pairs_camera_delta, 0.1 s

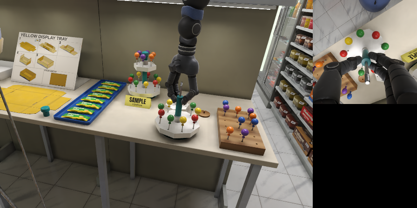R 95 -22 803, -5 88 47, -69 -37 62, 13, tips 0 -19 176, 15 18 178, -15 16 177. Base. Camera 464, 5 -88 -46

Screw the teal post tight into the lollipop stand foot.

position x=+0 y=+1 z=-1 rotation rx=-1.3 ry=+21.9 rz=+11.5 grip=-13 thumb thumb_x=+0 thumb_y=+8 thumb_z=-3 index index_x=+0 index_y=-9 index_z=-3 middle middle_x=+0 middle_y=-7 middle_z=-2 | base forward=+0 left=+0 turn_left=+0.0
